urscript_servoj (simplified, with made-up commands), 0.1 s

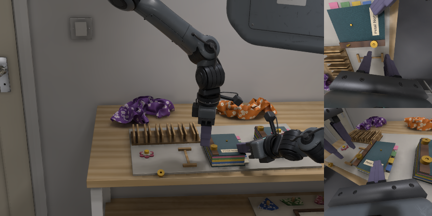R joints 30 -2 -105 54 20 -2 -133, 358 245 68, 40 82 -41, 90 -44 0, 0. L joints 51 65 -101 109 -47 -33 -127, 301 344 100, 6 4 -100, -94 -32 -7, 36. Torso joints 775. Base. Camera -919 -149 731, 82 43 -38, 47 -88 1
right: servoj([0.5200, -0.0392, -1.8307, 0.9385, 0.3509, -0.0370, -2.3286])
right: rq_move(255)
left: servoj([0.8861, 1.1334, -1.7545, 1.9067, -0.8179, -0.5767, -2.2226])
left: rq_move(156)
set_torso([0.775])
set_base([0.000, 0.000, 0.0000])

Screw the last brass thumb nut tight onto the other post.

right: servoj([0.5190, -0.0398, -1.8321, 0.9326, 0.3431, -0.0434, -2.3278])
left: servoj([0.7589, 1.2173, -1.7512, 1.9804, -0.6053, -0.7439, -1.9624])
left: rq_move(148)
set_base([0.000, 0.000, -0.0001])
